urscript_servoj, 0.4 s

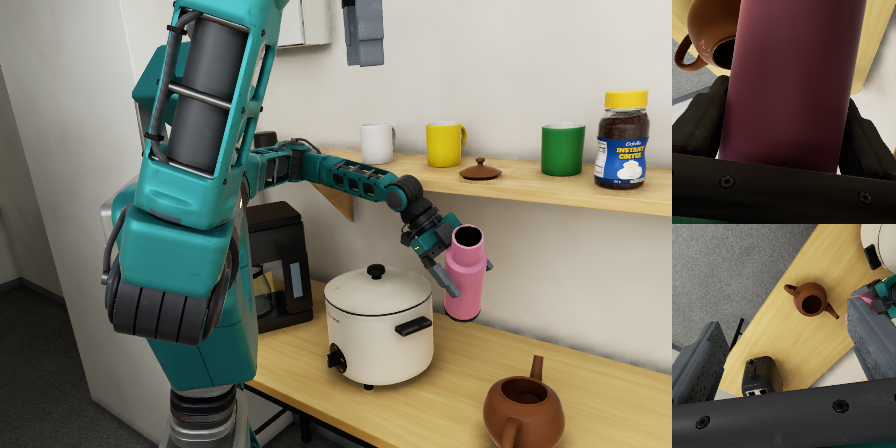R joints 159 6 -106 69 -23 109 -115, 284 8 1387, 0 0 -100, 0 100 0, 94. L joints 77 66 -90 114 71 -42 -21, 498 210 960, 50 -40 -77, 86 36 37, 77. Torso joints 233. Camera 167 -676 1394, 9 95 -31, 99 -12 -8
servoj([2.7794, 0.0998, -1.8479, 1.2091, -0.3973, 1.8980, -2.0004]) # right
rq_move(0) # right
servoj([1.3384, 1.1592, -1.5669, 1.9875, 1.2460, -0.7383, -0.3715]) # left
rq_move(45) # left
set_torso([0.233])

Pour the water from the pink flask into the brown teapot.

servoj([2.7808, 0.1011, -1.8471, 1.2114, -0.3959, 1.8973, -1.9992]) # right
servoj([1.2729, 0.8967, -1.6304, 1.6518, 1.2656, -0.7861, -0.6081]) # left
rq_move(72) # left
